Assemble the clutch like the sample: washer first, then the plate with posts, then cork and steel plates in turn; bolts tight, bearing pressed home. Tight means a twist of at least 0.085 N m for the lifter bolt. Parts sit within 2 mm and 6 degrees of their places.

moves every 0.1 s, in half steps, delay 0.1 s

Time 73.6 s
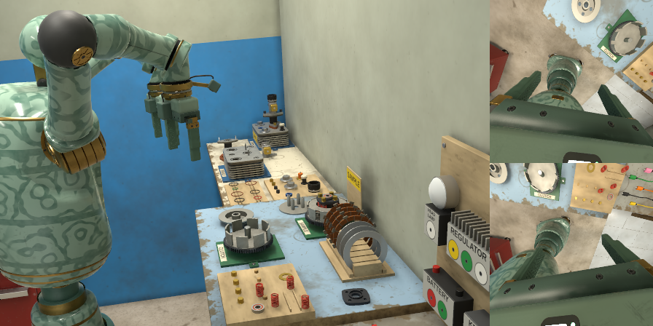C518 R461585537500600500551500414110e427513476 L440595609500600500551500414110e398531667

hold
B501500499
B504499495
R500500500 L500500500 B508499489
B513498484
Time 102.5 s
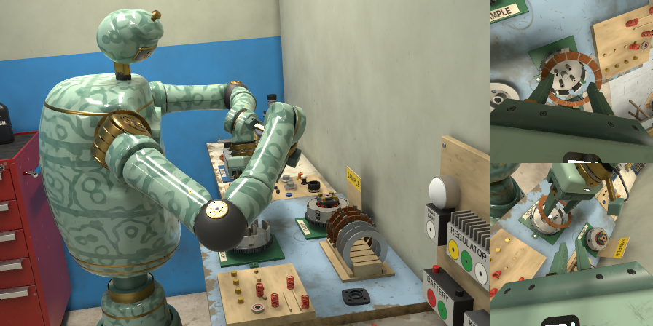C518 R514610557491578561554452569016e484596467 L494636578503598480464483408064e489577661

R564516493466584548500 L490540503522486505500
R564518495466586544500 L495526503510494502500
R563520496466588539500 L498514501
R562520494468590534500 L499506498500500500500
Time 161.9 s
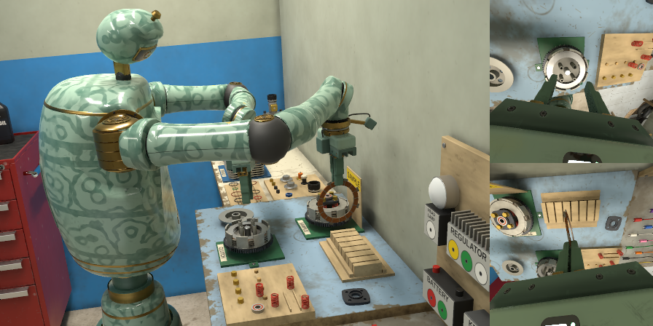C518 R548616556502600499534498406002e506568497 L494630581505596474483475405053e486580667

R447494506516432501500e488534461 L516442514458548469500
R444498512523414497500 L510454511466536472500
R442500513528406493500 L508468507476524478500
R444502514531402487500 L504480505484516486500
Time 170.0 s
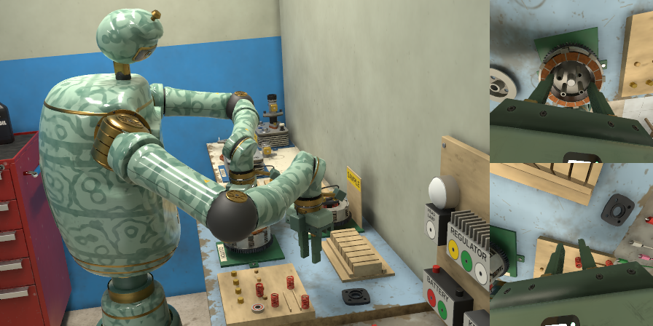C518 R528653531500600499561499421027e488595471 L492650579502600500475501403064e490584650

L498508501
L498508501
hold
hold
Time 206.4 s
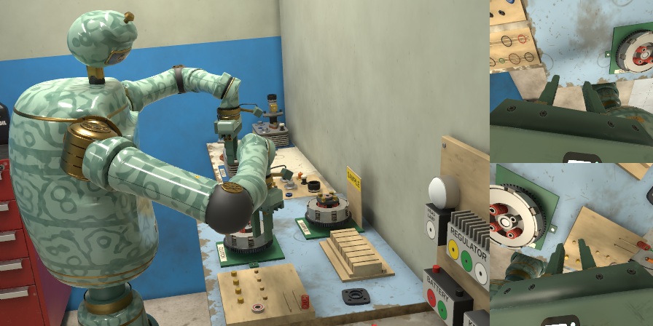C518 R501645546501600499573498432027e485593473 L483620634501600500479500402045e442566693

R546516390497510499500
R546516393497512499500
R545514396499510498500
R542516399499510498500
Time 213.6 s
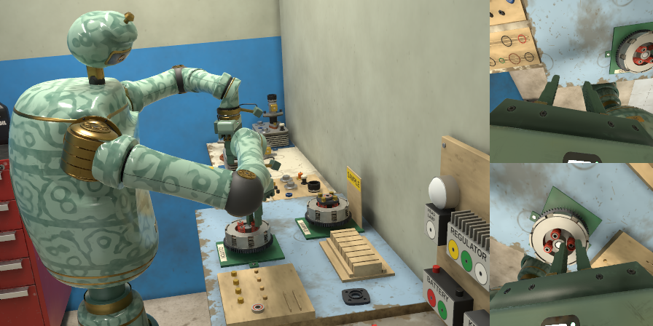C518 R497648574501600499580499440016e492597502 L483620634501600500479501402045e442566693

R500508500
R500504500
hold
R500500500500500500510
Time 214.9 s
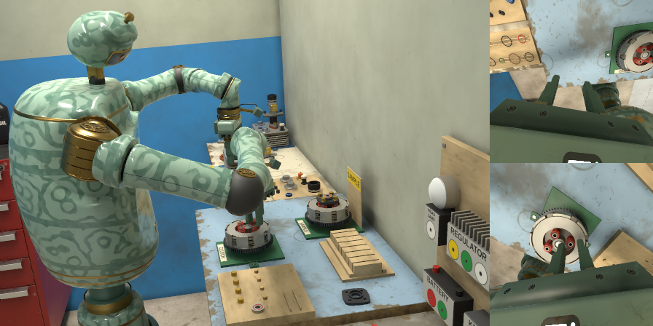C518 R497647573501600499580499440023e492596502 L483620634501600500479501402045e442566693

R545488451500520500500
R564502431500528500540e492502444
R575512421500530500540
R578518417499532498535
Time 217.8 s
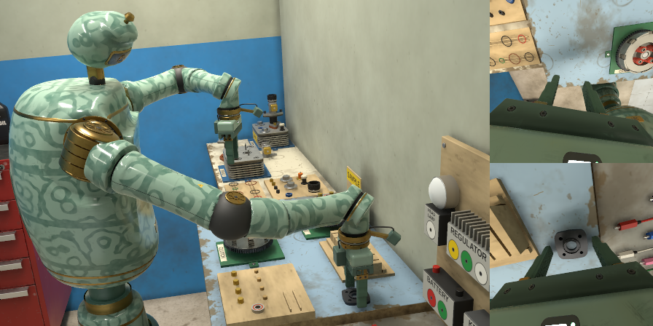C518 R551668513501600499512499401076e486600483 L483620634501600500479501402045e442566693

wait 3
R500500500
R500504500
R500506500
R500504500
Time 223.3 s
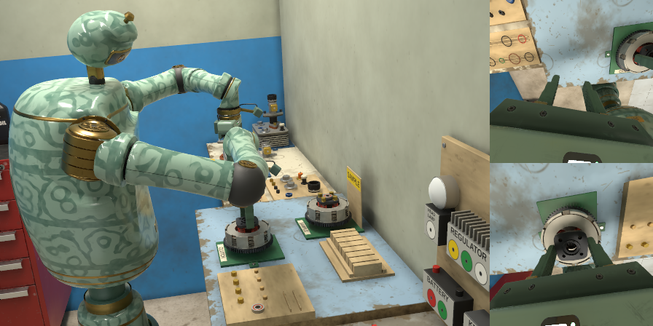C518 R492649577501600499522498403060e493593506 L483620634501600500479501402045e442566693

R497502504
R498504501
R499502498
R500502496
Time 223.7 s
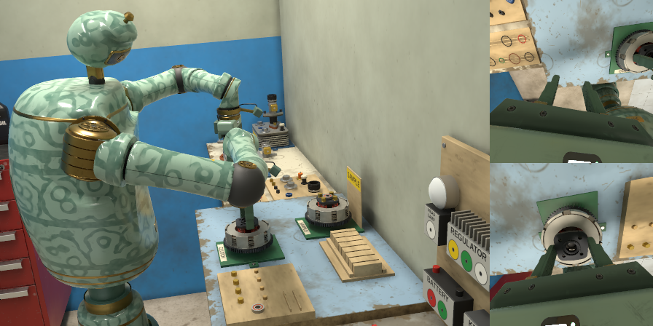C518 R492649578501600499522498403060e493593506 L483620634501600500479501402045e442566693

R502502495
R499502498
R499500503
R502500504
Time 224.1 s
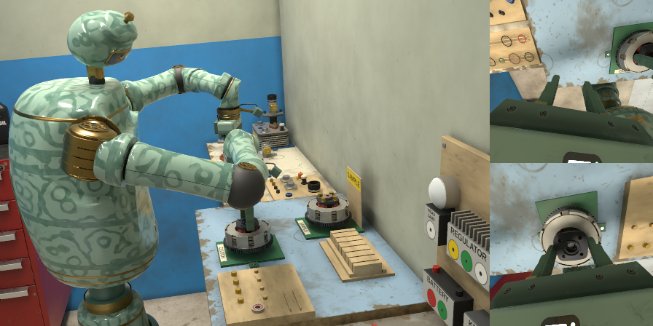C518 R492650577501600499522499403060e493594505 L483620634501600500479501402045e442566693

R503500501
hold
R497502499
R495502498
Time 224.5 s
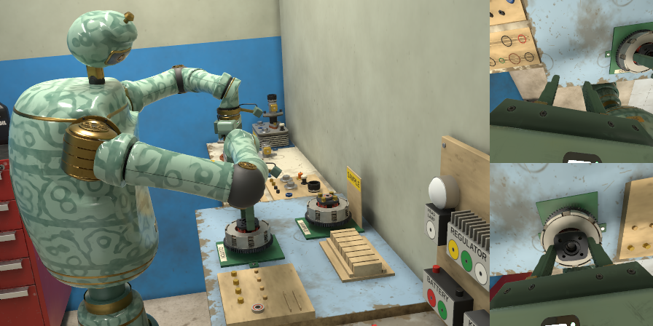C518 R493650577501600499522499403060e493594506 L483620634501600500479501402045e442566693

R493502499
R497502499
R502502499
hold
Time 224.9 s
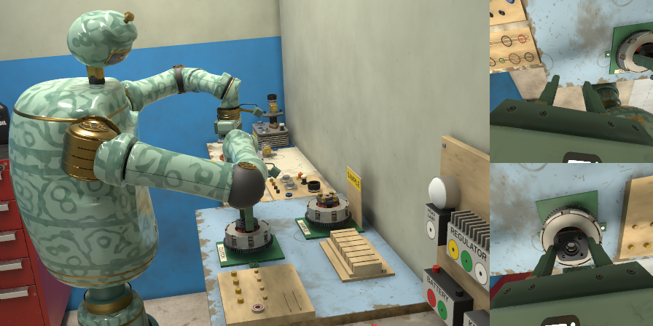C518 R492650577501600499522499403060e493594506 L483620634501600500479501402045e442566693

hold
hold
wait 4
R500502500500502500510
R500502500500502500509
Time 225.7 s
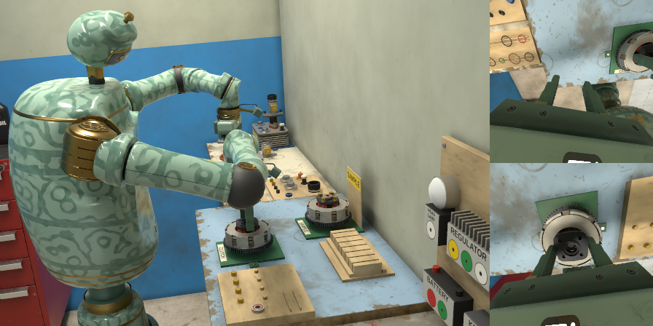C518 R492650577501600499522499402060e493594506 L483620634501600500479501402045e442566693

hold
hold
R500490500
R500474500
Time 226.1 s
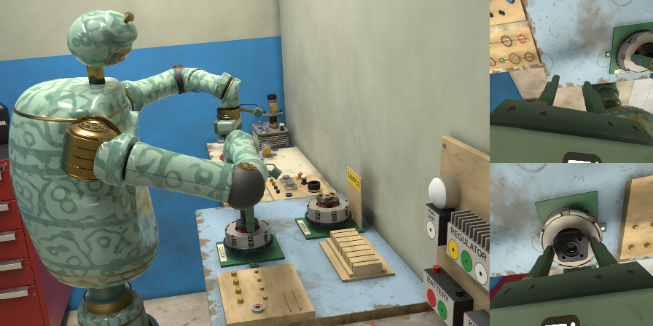C518 R492650577501600499521499402069e493594506 L483620634501600500479501402045e442566693

R497462495500492500500
R496460487500480500500
R491472469500456500500e501496470
R486494444499422498500e492522448
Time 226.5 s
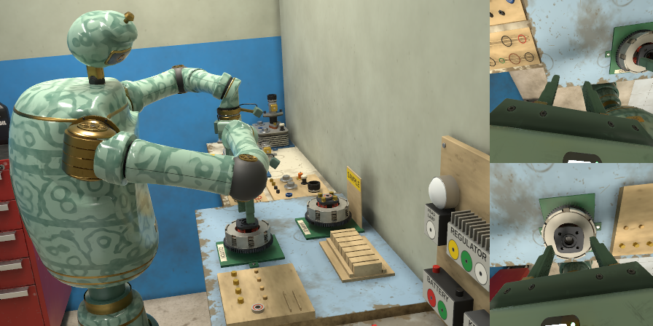C518 R492643575501600499532499405069e494589504 L483620634501600500479501402045e442566693

R483510428499400498460e483536433
R482520422497392499460e475542427
R480526423497390499464e469546428
R481528425498388501500e462546427
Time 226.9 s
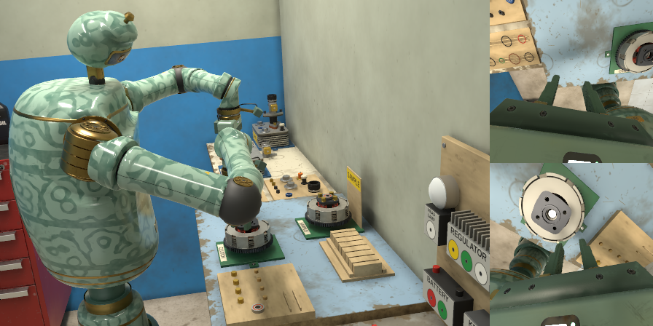C518 R488644562501600499583498445030e490596491 L483620634501600500479501402045e442566693

R481530425498388501500e456544428
R481532425497394499500e450540431
R483530435497406499500e450534440
R487524451497428499500
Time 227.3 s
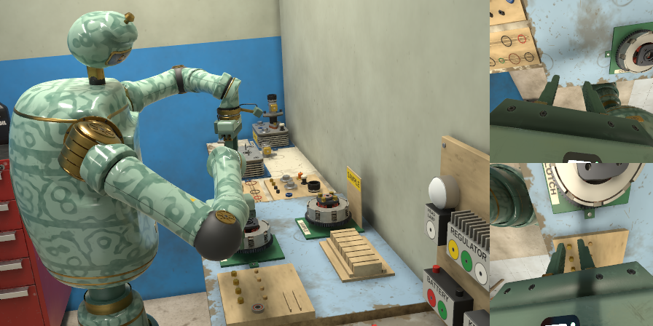C518 R483652544501600499595500533024e480606475 L483620634501600500479501402045e442566693

R491518469497452499500
R496514482500472500500
R498508492500488500500
R498504496
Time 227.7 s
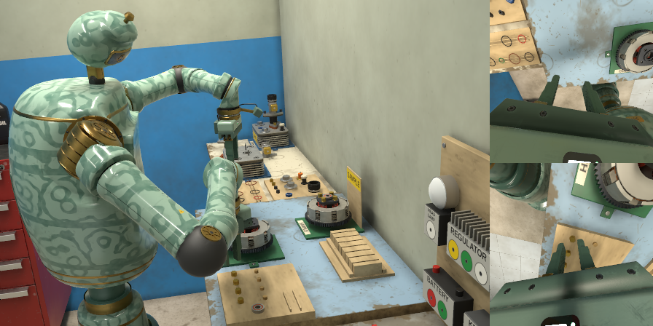C518 R481655538501600499580500560024e473610468 L483620634501600500479501402045e442566693

hold
hold
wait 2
R503510501500498500500
R504522503
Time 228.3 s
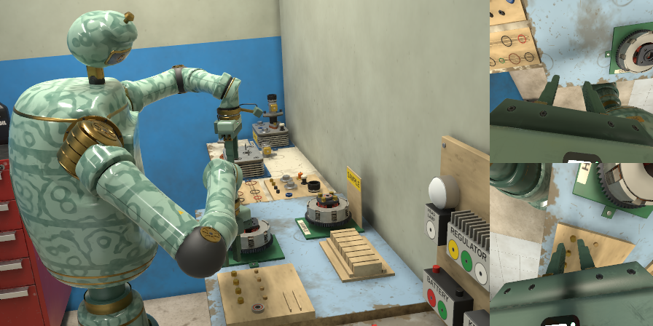C518 R481656538501600498579500561024e473610467 L483620634501600500479501402045e442566693

R503528501
R500528500
R500522500
R500514500
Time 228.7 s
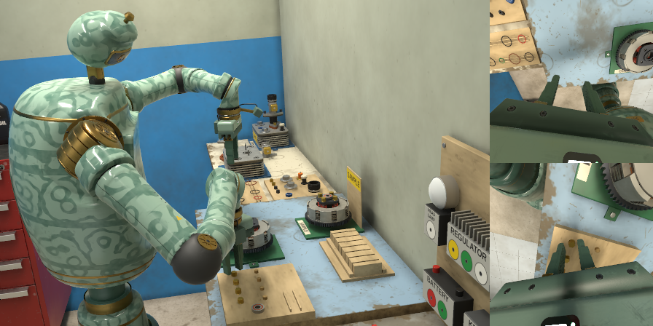C518 R482662538501600498578501562024e470614468 L483620634501600500479501402045e442566693

hold
hold
hold
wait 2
R500500500500500500476
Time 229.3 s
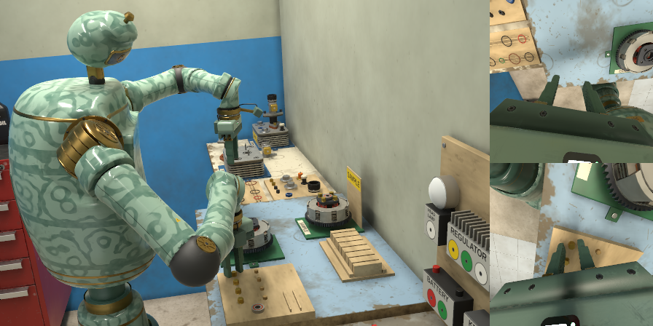C518 R482663538501600498578500562024e469615468 L483620634501600500479501402045e442566693

hold
hold
hold
R498490501
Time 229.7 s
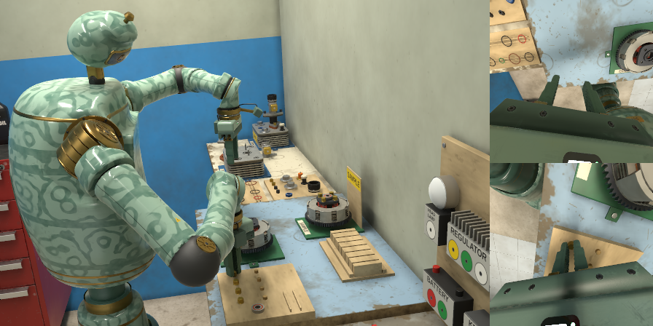C518 R482663538501600498578501562011e469615468 L483620634501600500479501402045e442566693

R498474501
R499458503500494500500
R502444508500482500500e528474511
R507440523500458500500e536476527
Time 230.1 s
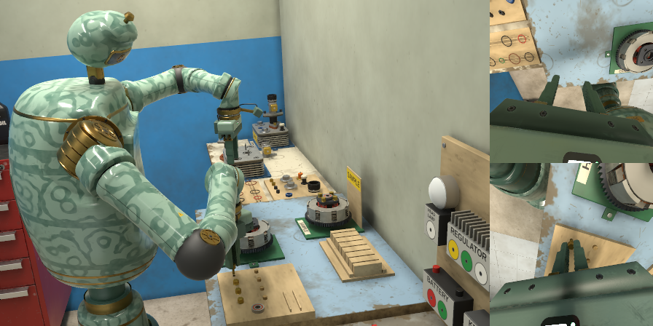C518 R482657538501600498576500565011e472611468 L483620634501600500479501402045e442566693

R512444543498424501500e542480549
R516454555498402501500e538488564
R516464559500394500500e530498566
R516470559500394500500e524504566
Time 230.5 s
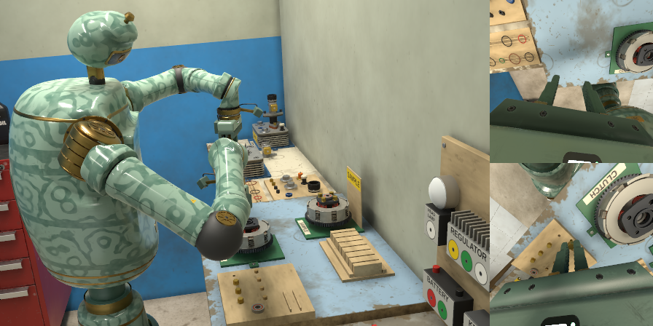C518 R485646548501600498526502597011e480607477 L483620634501600500479501402045e442566693

R517472558500394500500e525494564
R517476561500394500500e525482559
R517478561502392499500e522480558
R516478559502392499500e516486559
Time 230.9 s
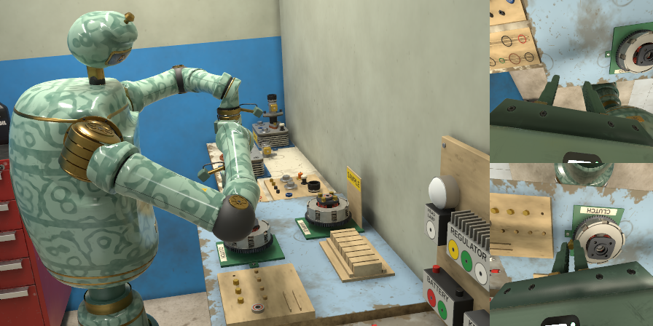C518 R489641560501600498457503590011e486605491 L483620634501600501479501402045e442566693

R516480559500394500500e513486558
R516484559500394500500e509486558
R516490559502394499500e505490555
R513502549502410499500e496506546
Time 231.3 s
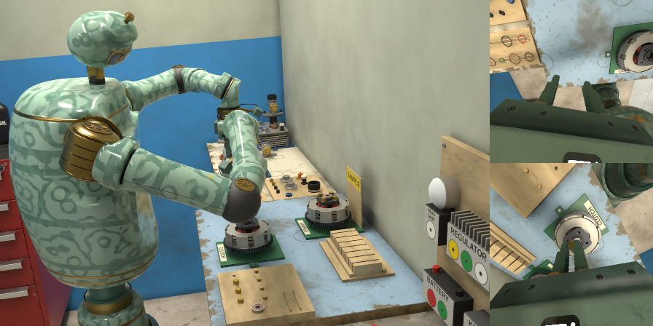C518 R494636574501600498402501521011e490602505 L483620634501600500479501402045e442566693

R510514535500436500500e491520536
R504520518500464500500e491518518
R501520506502486499500e495510503
R500512500e498504496
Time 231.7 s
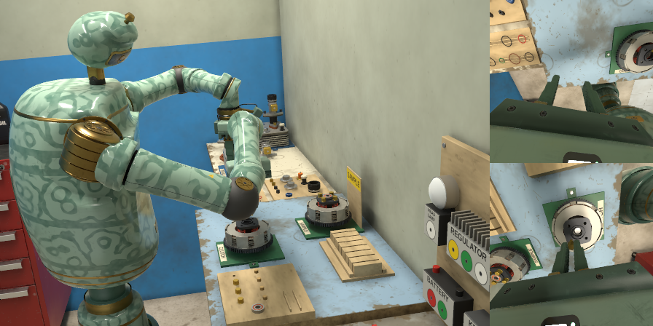C518 R496639581501600498402500480011e489604513 L483620634501600500479501402045e442566693

hold
R500500500500500500500
hold
hold
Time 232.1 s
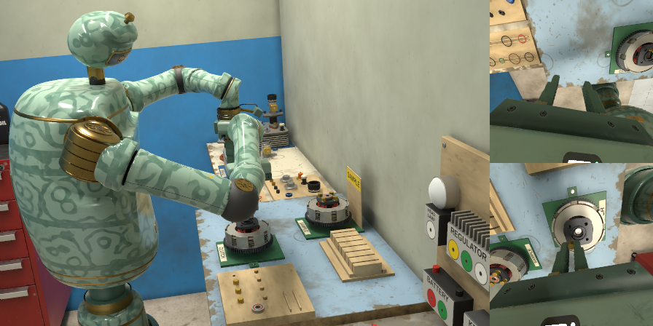C518 R496641581501600498402501479011e489604512 L483620634501600500479501402045e442566693

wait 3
R498500501
R497502504
R496504506
R498506505
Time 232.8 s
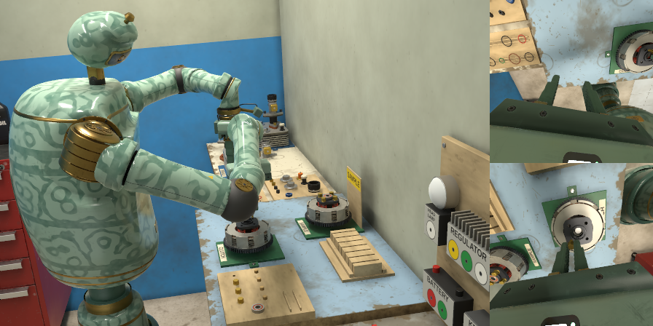C518 R496641582501600498402501479011e489605513 L483620634501600500479501402045e442566693

R498506505
R499506503
R500506500
R500506500
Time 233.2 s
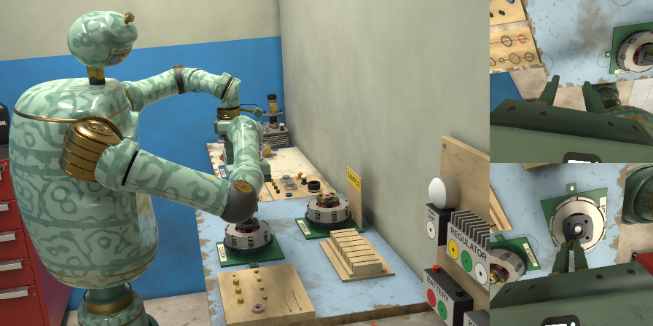C518 R496642583501600498402501479011e488606514 L483620634501600500479501402045e442566693

R500506500
R500508500
R498508501
R497508499
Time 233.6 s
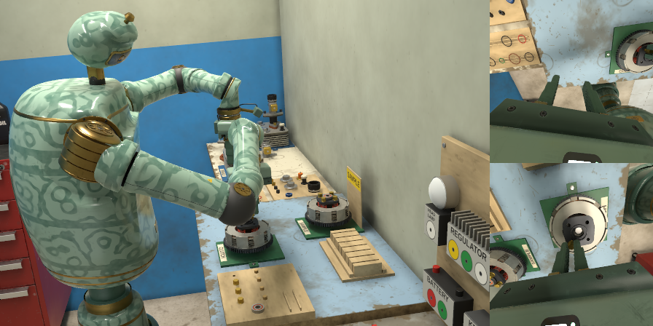C518 R496644583501600498402501479011e487607514 L483620634501600500479501402045e442566693

R499506498
R500504500501500502500
R500502500
R498502501500500500500
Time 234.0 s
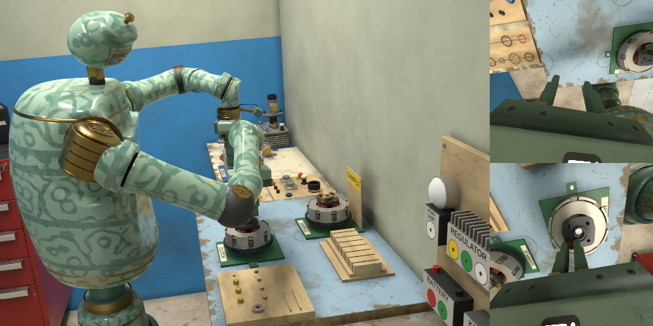C518 R496645583501600498402500479011e487608514 L483620634501600500479501402045e442566693

hold
hold
R498500501500546500500
R498498501500592500500
R498498501500608500500e513474494
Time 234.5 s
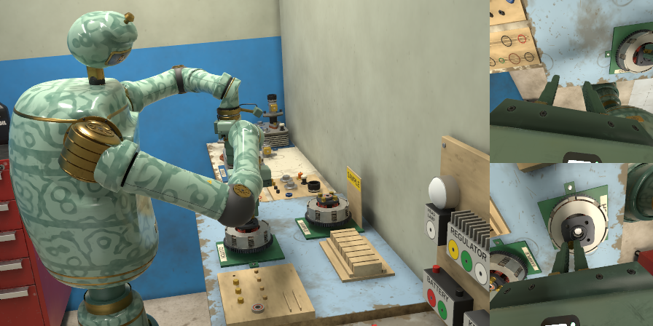C518 R496645583501600498400501492011e487607514 L483620634501600500479501402045e442566693

R498498501500608500500
R498498501500608500500
R498498501500610500500
R498498501500608500500e510476497
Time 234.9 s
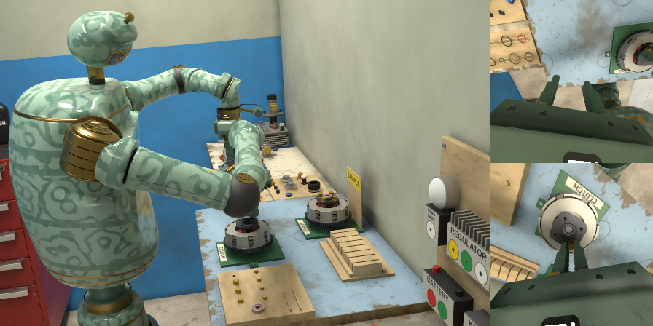C518 R496645582501600498427502568011e490601512 L483620634501600500479501402045e442566693

R498496501500610500500
R498496501500610500500
R497496499500608500500
R497496499500610500500e507476496
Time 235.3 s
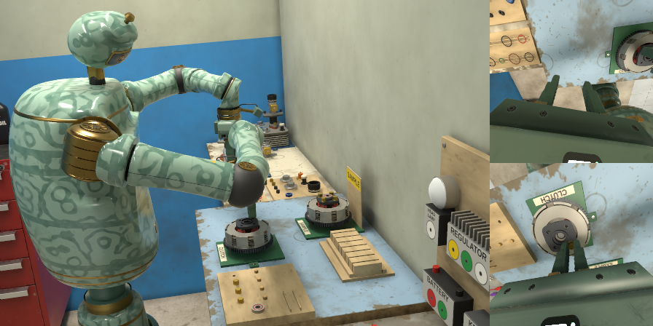C518 R496645582501600498501502600011e492595511 L483620634501600500479501402045e442566693

R497496499500610500500
R497498499501608502500
R496498500501608502500
R496498500500608500500
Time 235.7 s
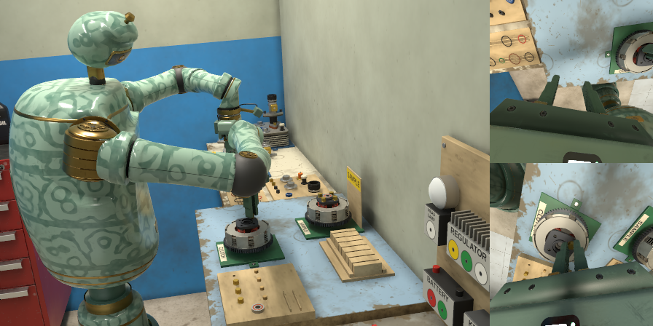C518 R496645582501600499575500566011e494589511 L483620634501600500479501402045e442566693

R496498500498610501500
R496498502499610503500e504476503
R496500500501610502500
R496500500500610500500
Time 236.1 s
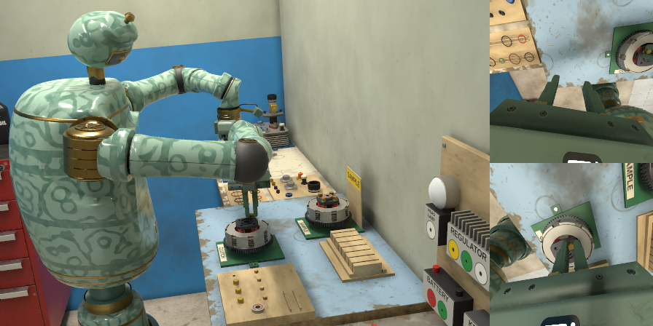C518 R496645582501600498600499490011e495583512 L483620634501600500479501402045e442566693

R495500503500610500500
R495502503501608502500
R495502503501608502500
R495502503501608502500
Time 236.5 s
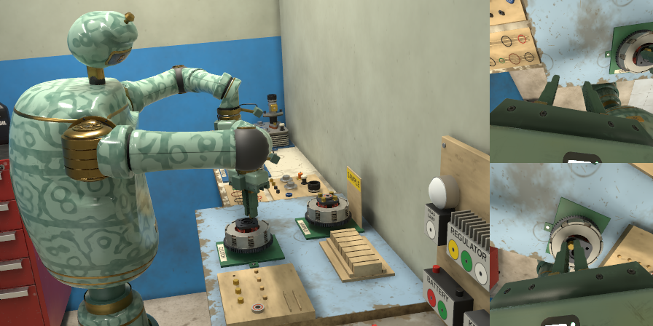C518 R496645582501600498560498420011e496576513 L483620634501600500479501402045e442566693

R495504503501602502500e500482504
R495504503501564502500
R495504503501522502500
hold
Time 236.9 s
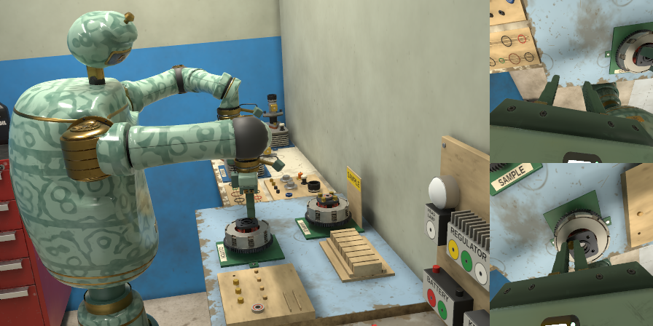C518 R496645582501600498498498400011e496571514 L483620634501600500479501402045e442566693

hold
R496502502501496502510
R496500502501484502508
R498498501501446502500
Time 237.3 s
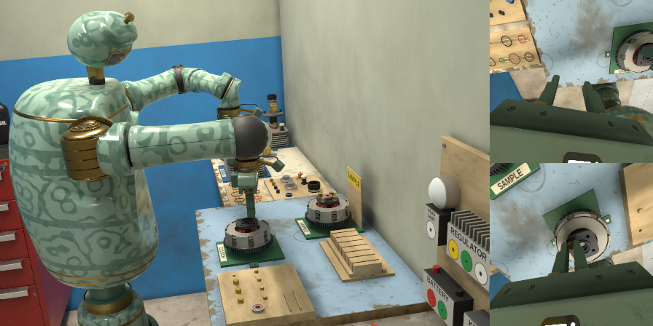C518 R496646582501600498494498400019e496571514 L483620634501600500479501402045e442566693

R499498498500406500500
R499500498500388500500
R500500500500386500500
R500498500500386500500
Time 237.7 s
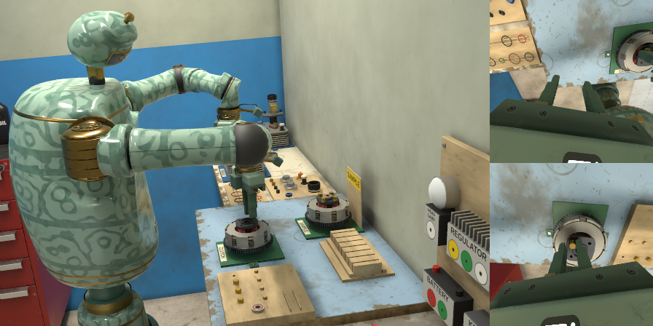C518 R495646582501600498552498415019e496575513 L483620634501600500479501402045e442566693

R499498498500386500500e496536493
R499498498500384500500
R499498498500384500500
R499498498500386500500
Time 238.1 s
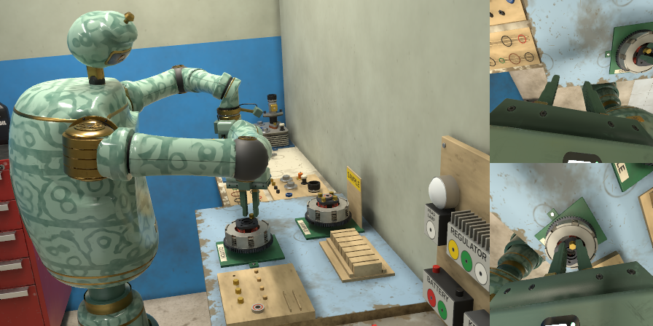C518 R495645582501600498599499485019e495583512 L483620634501600500479501402045e442566693

R501498497500386500500
R501498497500384500500
R502498499500386500500e492534497
R502496499502388499500
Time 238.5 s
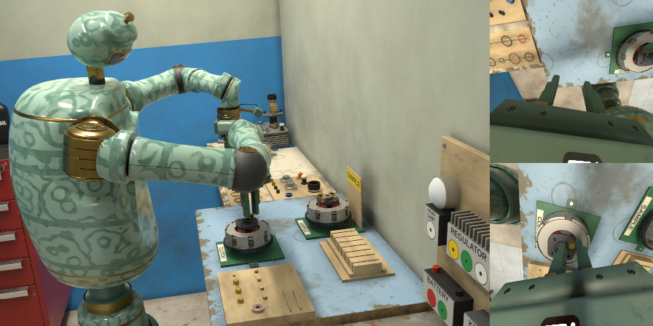C518 R495645582501600498575501566019e494588511 L483620634501600500479501402045e442566693

R500498500500386500500
R499498498500386500500
R500500500500386500500e489532501
R502500499500386500500
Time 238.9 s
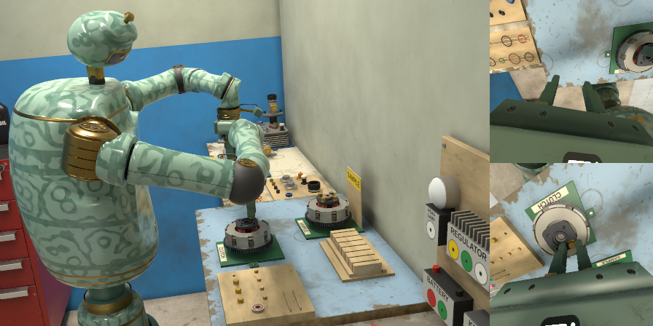C518 R496645582500600498498502600019e492594511 L483620634501600500479501402045e442566693

R500500500500386500500
R500502500502384499500e487534504
R498502501502386499500
R497502499500388500500
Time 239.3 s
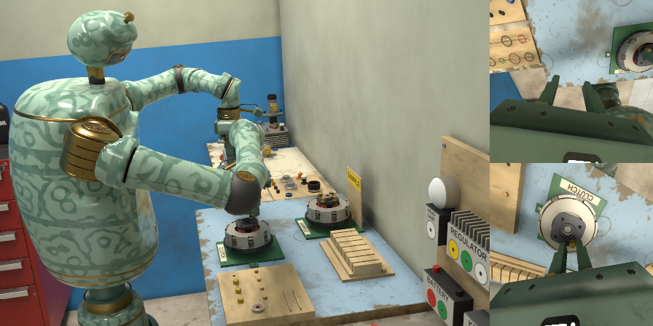C518 R496645582500600498429502570019e490601512 L483620634501600500479501402045e442566693

R498502501500384500500e483534511
R498502501500384500500
R498504501500394500500
R498502501500436500500
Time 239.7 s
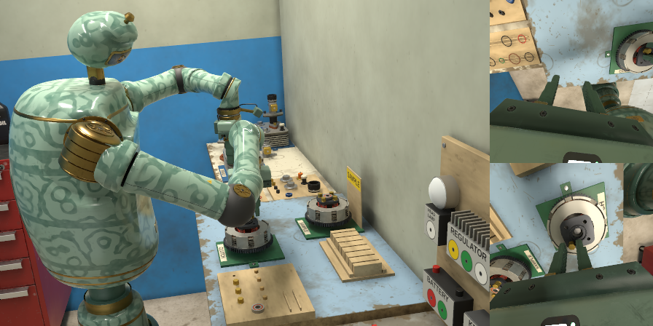C518 R495645582500600498402500480019e486608514 L483620634501600500479501402045e442566693

R498500501500476500488
R498498501500500500500
R500498500500514500500
R499498498500552500500e505490496
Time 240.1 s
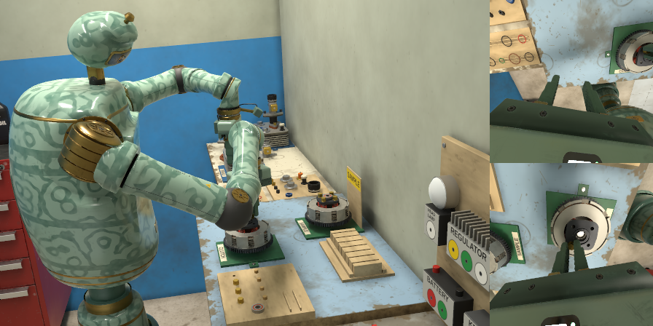C518 R495646583500600498412499453011e485610515 L483620634501600500479501402045e442566693

R501496497500594500500
R501494497500612500500
R501494497499614498500e518468491
R501494497499614498500
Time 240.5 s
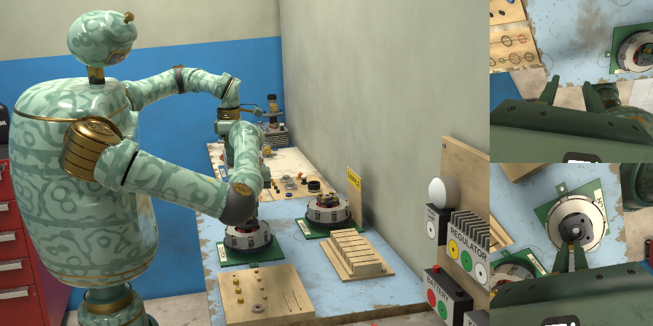C518 R495646582500600498401500511011e488606513 L483620634501600500479501402045e442566693

R500492500500616500500
R500492500500614500500
R500492500499614498500e512470497
R500492500499614498500
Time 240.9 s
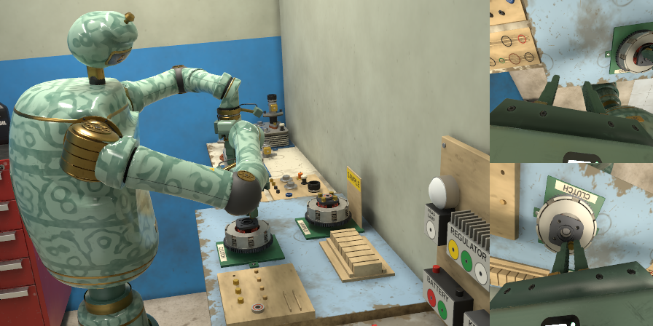C518 R495646582500600499436501577011e491599511 L483620634501600500479501402045e442566693

R500494500500614500500
R500494500500616500500
R498494501497614499500
R498496501497614499500e507470505
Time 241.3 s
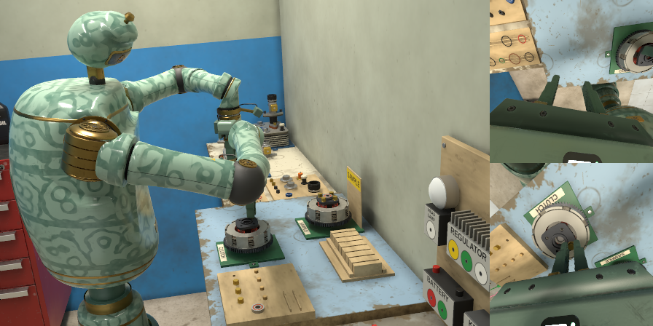C518 R495645582500600499529501596011e493593510 L483620634501600500479501402045e442566693

R498496501500616500500
R498498501500614500500
R498498501500614500500
R496498502498614501500
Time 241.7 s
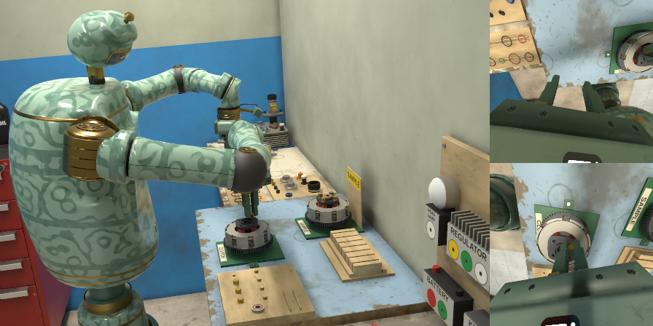C518 R495646582501600498592500540011e494587511 L483620634501600500479501402045e442566693

R496500502498614501500
R496500502500616500500e504476503
R496500500500614500500
R496500500501616502500
